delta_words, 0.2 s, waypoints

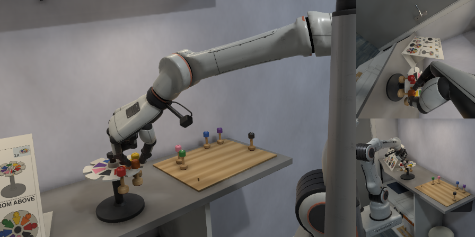R -151 307 756, -9 88 46, -98 1 -22, 7, tips 21 45 177, 22 86 178, 9 62 92, -14 58 82, -31 58 74. Base. Camera 469, -2 26 97, 100 10 0

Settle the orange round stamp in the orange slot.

R right 0 close 7t501511497i502490497m500501497r500502498l500501498 B500500500
